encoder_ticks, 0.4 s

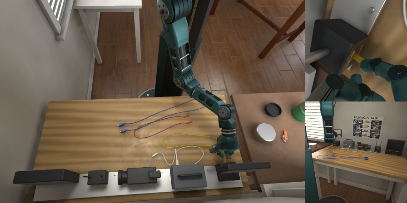R joints -67 19 89 144 53 51, 354 484 94, 25 36 -90, -83 -39 -39, 24, tips 0 29 106, 14 8 152, -14 8 152. Torso joints 725. Base. Camera 678 224 967, -42 -20 -89, -49 87 3
1284,2263,3057,3691,2648,2629,24,0,29,106,14,8,152,-14,8,152,725,0,0,2048

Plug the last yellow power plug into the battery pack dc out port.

1278,2122,3182,3582,2430,2701,24,0,30,106,14,7,152,-14,8,152,725,0,0,2048
